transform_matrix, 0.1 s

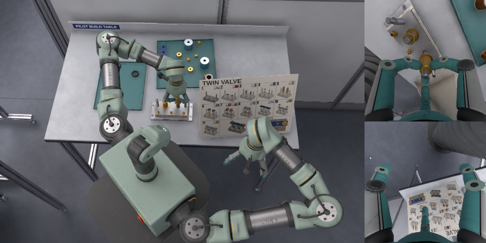R 356 -140 289, 0 0 -100, 0 100 0, 142, tips 0 -82 147, 71 41 147, -71 41 147. L 384 309 111, 0 0 -100, 72 69 0, 18, tips 0 19 132, 15 -8 132, -13 -7 132. Base. Camera -85 -329 1436, 28 36 -89, 77 -64 -2
right matrix: -1.000 0.000 -0.003 0.356 0.000 1.000 0.000 -0.140 0.003 0.000 -1.000 0.289; gripper: 0.142; thumb: 0.000 -0.082 0.147; index: 0.071 0.041 0.147; middle: -0.071 0.041 0.147
left matrix: -0.689 0.725 0.000 0.384 0.725 0.689 -0.001 0.309 -0.001 -0.001 -1.000 0.111; gripper: 0.018; thumb: 0.000 0.019 0.132; index: 0.015 -0.008 0.132; middle: -0.013 -0.007 0.132
base: 0.000 0.000 0.000

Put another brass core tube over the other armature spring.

right matrix: -1.000 0.000 -0.003 0.355 0.000 1.000 0.000 -0.140 0.003 0.000 -1.000 0.289
left matrix: -0.689 0.725 -0.002 0.384 0.725 0.689 0.002 0.308 0.003 0.000 -1.000 0.108; gripper: 0.003; thumb: 0.000 0.011 0.127; index: 0.005 0.001 0.125; middle: -0.006 -0.004 0.127
